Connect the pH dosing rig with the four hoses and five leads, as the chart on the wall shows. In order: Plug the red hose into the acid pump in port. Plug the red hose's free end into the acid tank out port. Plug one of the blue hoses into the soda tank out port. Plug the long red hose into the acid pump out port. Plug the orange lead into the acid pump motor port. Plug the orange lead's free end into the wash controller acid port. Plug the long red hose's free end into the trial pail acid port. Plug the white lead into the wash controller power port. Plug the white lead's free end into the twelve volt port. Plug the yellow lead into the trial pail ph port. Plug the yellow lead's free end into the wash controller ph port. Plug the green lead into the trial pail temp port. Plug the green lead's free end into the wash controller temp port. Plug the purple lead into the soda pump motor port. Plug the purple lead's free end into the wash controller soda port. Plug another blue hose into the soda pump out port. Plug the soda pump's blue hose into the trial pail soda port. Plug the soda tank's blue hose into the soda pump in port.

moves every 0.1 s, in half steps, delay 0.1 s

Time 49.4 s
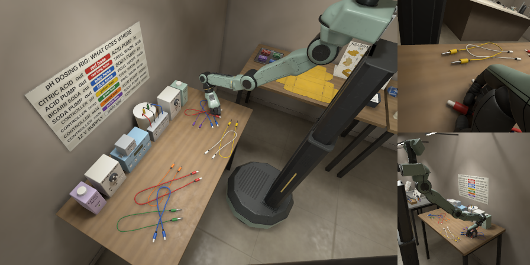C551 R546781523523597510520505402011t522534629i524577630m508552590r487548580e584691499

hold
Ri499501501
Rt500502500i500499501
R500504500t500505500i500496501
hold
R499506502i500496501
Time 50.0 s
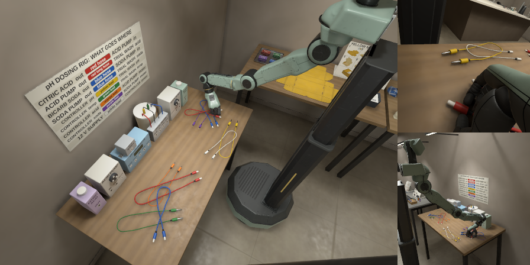C551 R546781523523597509520505402006t522538629i524575630m508552590r487548580e583690499

Rt500502500i500495501
hold
Rt500502500i501496501
Rt500500499i500498499r500500499
Rt500505497i501494497m500500497r500500497
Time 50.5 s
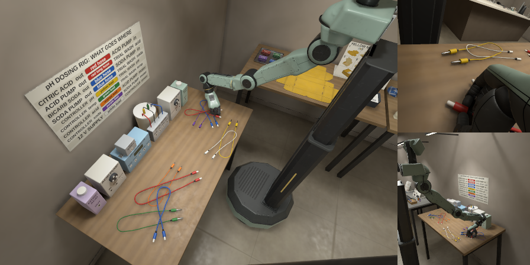C551 R545781523523597509520505402002t523540629i524571630m508552590r487548580e583690499

Rt501509494i502490494m500500496r500500496
Rt501510495i502490495
Rt501512495i502489495m500500496r500500496
Rt501511496i501489496m500500496
Rm500500496r500500497
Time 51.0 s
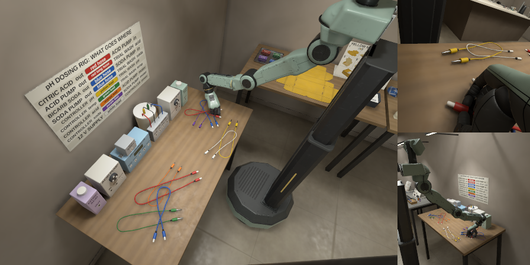C551 R546782523523597510520505402000t522541627i525569629m508553584r487549575e583690499

Rm500500496r500501497
hold
Rt502511495m500500496r500501497
hold
R499502502t502510496i502490496m500501497r500501497
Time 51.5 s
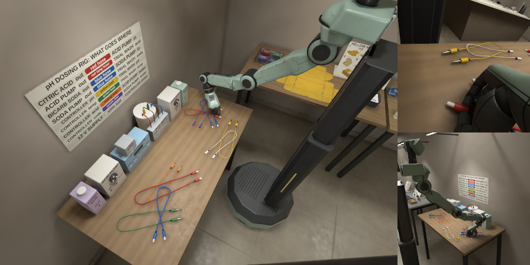C551 R546781523523597510520505402001t522541628i525569629m508553578r486550570e583690499

R497486501501508498500t502509496i502491496
R496468500501518496500i502492497m500501499r500502498
R494456500500532494500t501505498i501495498m500501499
R492454499501544492500t501504498i500496498
R489452500501550492500t501505498i500495497
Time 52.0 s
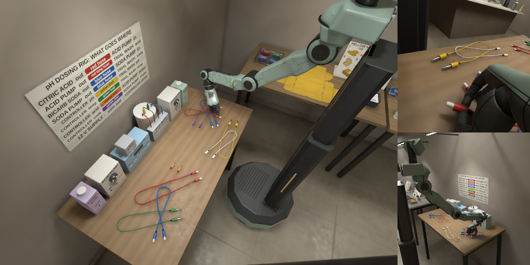C551 R544774523527596506502505400002t522541628i525569630m508554576r486552567e586692499

R489454500499552491500t501506498i500494497
R489454500497552490500t501507498i501493497
R489454500495552490500t501508497i501493496
R491454501495552492500
R492456499495552492500t502509497i502491496
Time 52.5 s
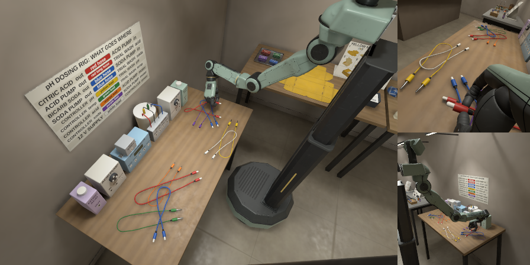C551 R541760522535593487450506414002t522541628i524569630m508554575r486552567e594697500

R492454499495552492500
R491454501495552492500
R489456500492550493500
R492456499491550495500
R492454499491552495500
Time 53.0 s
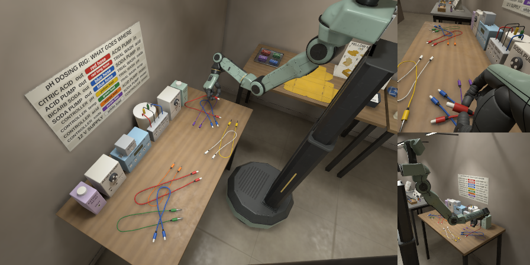C551 R539748521530589467418507443002t522541628i525569630m508554575r486552567e600700498

R493456497491552495500
R493456497491552497500
R492456499491552497500
R492454499491550497500
R493454497490550498500
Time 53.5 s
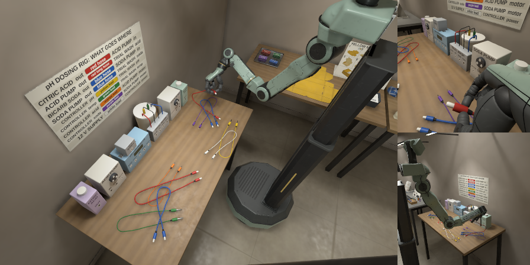C551 R536735520512585449401508489002t522541628i525569630m508554575r486552567e609706493

R491450495489550500500
R491444495487548501500
R490434492482536504500
R487424489479522505500
R485418490479512505500
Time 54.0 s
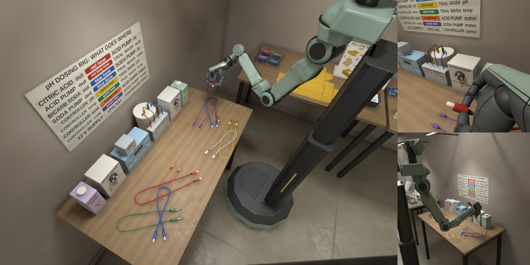C551 R532718518488577438405508529002t522541628i525569630m508554575r486552567e616710486

R485418490478506507500
R487418489478502509500
R488416487478500509500
R488416487476500506500
R487418489476502506500
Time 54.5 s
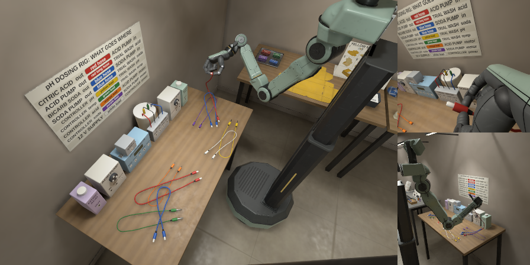C551 R527692514480560423405509531002t522541628i525569630m508554575r486552567e611706494

R487416489478502509500
R487416489478502509500
R487418489478502507500
R488418487478502507500
R486418486478502509500
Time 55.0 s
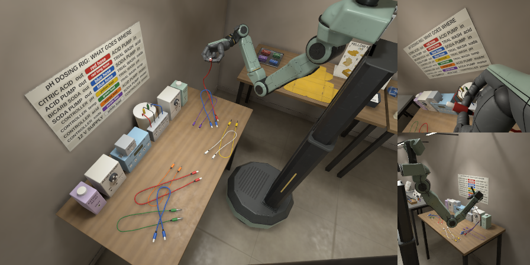C551 R523668510475541413406509532002t522541628i525569630m508554575r486552567e606702500

R486416486478502509500
R488416487478502509500
R488416487478502509500t503508497
R486418486476502506500
R486418486478502507500
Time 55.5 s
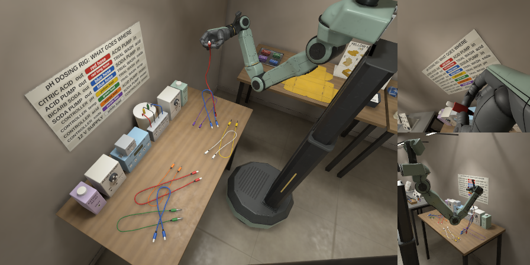C551 R520646506471522407406509532002t523541628i525569630m508554575r486552567e602698504

R487418489478502509500
R487420489478502509500
R490432488481502506500
R493448491485502505500
R495470496
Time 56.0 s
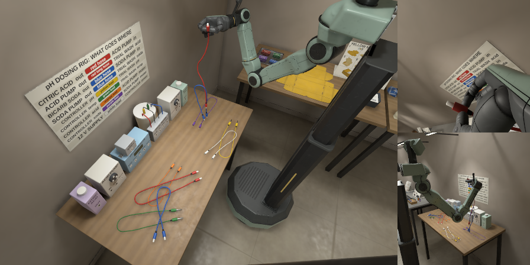C551 R516624503468502405406509532002t524541629i525569630m508554575r486552567e597693508

R498490499497500501500
hold
hold
hold
hold
